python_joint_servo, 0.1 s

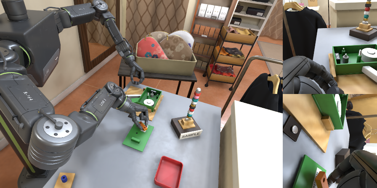R joints 77 51 -101 123 17 -78 42, 519 -201 30, 35 -55 -75, 85 53 0, 5, tips 13 27 104, 14 51 105, 6 38 53, -9 36 47, -19 36 43. L joints 98 54 -125 114 46 -14 95, 497 103 39, -11 -61 -78, -98 17 1, 18, tips 13 -24 104, 20 -56 105, 6 -54 105, -8 -36 47, -18 -35 43. Torso joints 658. Base. Camera 439 -676 585, 9 77 -63, 100 -6 8
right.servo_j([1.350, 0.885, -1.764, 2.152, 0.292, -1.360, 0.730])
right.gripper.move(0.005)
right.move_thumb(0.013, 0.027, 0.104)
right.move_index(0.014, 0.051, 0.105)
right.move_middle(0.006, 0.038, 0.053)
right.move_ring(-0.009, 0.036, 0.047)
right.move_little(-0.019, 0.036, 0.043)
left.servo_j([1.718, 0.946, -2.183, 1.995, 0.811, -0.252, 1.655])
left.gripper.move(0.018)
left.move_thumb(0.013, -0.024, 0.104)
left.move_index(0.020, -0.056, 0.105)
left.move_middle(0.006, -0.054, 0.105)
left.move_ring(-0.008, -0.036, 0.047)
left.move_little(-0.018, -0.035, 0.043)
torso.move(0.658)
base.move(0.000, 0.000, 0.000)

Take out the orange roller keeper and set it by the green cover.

right.servo_j([1.323, 0.878, -1.774, 2.133, 0.259, -1.346, 0.743])
right.gripper.move(0.000)
right.move_thumb(0.015, 0.038, 0.101)
right.move_index(0.015, 0.040, 0.101)
right.move_ring(-0.009, 0.036, 0.046)
right.move_little(-0.018, 0.036, 0.043)
left.gripper.move(0.003)
left.move_thumb(0.015, -0.035, 0.100)
left.move_index(0.019, -0.048, 0.103)
left.move_middle(0.006, -0.050, 0.104)
left.move_little(-0.018, -0.034, 0.043)
